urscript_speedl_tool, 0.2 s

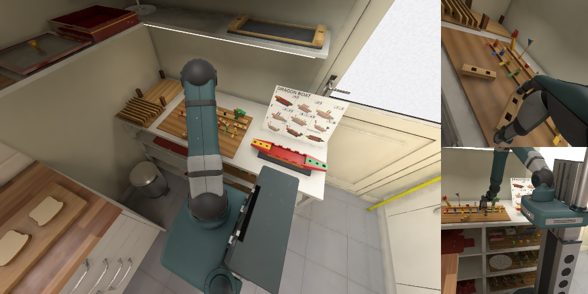R -98 784 636, -8 100 0, 3 0 100, 61, tips 15 -4 124, 16 100 126, 6 44 63. Base. Head -65 55. Camera 1670, 0 82 57, 100 0 0

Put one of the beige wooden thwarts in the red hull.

speedl(in_tool([-0.195, -0.025, -0.060, -0.03, -0.08, 0.25]), a=5)
rq_move(132)
set_thumb([0.000, 0.000, 0.000])
set_index([0.000, 0.000, 0.000])
set_middle([0.000, 0.000, 0.000])
set_base([0.000, 0.000, 0.00])
set_head([0.00, 0.00])
